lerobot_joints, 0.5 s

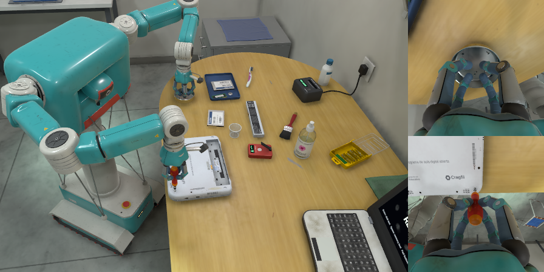R joints 91 45 -65 73 91 -100 148, 571 -205 875, -1 -2 -100, -19 -98 2, 17, tips 0 -16 122, 14 0 122, 0 14 122, -16 0 122. L joints 75 83 -74 138 -93 78 17, 333 292 775, 0 0 -100, 58 -82 0, 22, tips 0 17 123, 18 0 123, 0 -18 123, -18 0 123. Torso joints 290. Base. Camera 921 -764 1674, -30 65 -69, 90 44 3
{"right_j1.pos": 91.1, "right_j2.pos": 45.1, "right_j3.pos": -64.5, "right_j4.pos": 72.8, "right_j5.pos": 90.7, "right_j6.pos": -99.8, "right_j7.pos": 147.9, "right_grip.pos": 13, "right_thumb_x.pos": 0.0, "right_thumb_y.pos": -15.9, "right_thumb_z.pos": 121.7, "right_index_x.pos": 14.1, "right_index_y.pos": 0.0, "right_index_z.pos": 122.1, "right_middle_x.pos": 0.0, "right_middle_y.pos": 14.4, "right_middle_z.pos": 122.1, "right_ring_x.pos": -16.4, "right_ring_y.pos": 0.0, "right_ring_z.pos": 122.1, "left_j1.pos": 74.6, "left_j2.pos": 83.4, "left_j3.pos": -73.9, "left_j4.pos": 137.8, "left_j5.pos": -92.8, "left_j6.pos": 77.7, "left_j7.pos": 16.7, "left_grip.pos": 17, "left_thumb_x.pos": 0.0, "left_thumb_y.pos": 17.5, "left_thumb_z.pos": 122.8, "left_index_x.pos": 17.8, "left_index_y.pos": 0.0, "left_index_z.pos": 123.0, "left_middle_x.pos": 0.0, "left_middle_y.pos": -17.9, "left_middle_z.pos": 123.4, "left_ring_x.pos": -17.6, "left_ring_y.pos": 0.0, "left_ring_z.pos": 123.4, "t1.pos": 290.5, "forward.pos": 0.0, "left.pos": 0.0, "turn_left.pos": 0.0}

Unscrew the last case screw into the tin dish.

{"right_j1.pos": 89.8, "right_j2.pos": 45.3, "right_j3.pos": -63.2, "right_j4.pos": 74.2, "right_j5.pos": 89.2, "right_j6.pos": -99.2, "right_j7.pos": 105.7, "right_grip.pos": 1, "right_thumb_x.pos": 0.0, "right_thumb_y.pos": 14.1, "right_thumb_z.pos": 97.7, "right_index_x.pos": -24.9, "right_index_y.pos": 6.0, "right_index_z.pos": 86.1, "right_middle_x.pos": 4.0, "right_middle_y.pos": -27.6, "right_middle_z.pos": 79.0, "right_ring_x.pos": 23.6, "right_ring_y.pos": 7.0, "right_ring_z.pos": 87.1, "left_j1.pos": 74.6, "left_j2.pos": 83.3, "left_j3.pos": -73.9, "left_j4.pos": 137.8, "left_j5.pos": -92.8, "left_j6.pos": 77.8, "left_j7.pos": 16.7, "left_grip.pos": 17, "left_thumb_x.pos": 0.0, "left_thumb_y.pos": 17.0, "left_thumb_z.pos": 122.8, "left_index_x.pos": 17.9, "left_index_y.pos": 0.0, "left_index_z.pos": 123.0, "left_middle_x.pos": 0.0, "left_middle_y.pos": -18.0, "left_middle_z.pos": 123.4, "left_ring_x.pos": -17.7, "left_ring_y.pos": 0.0, "left_ring_z.pos": 123.3, "t1.pos": 290.3, "forward.pos": 0.0, "left.pos": 0.0, "turn_left.pos": 0.0}
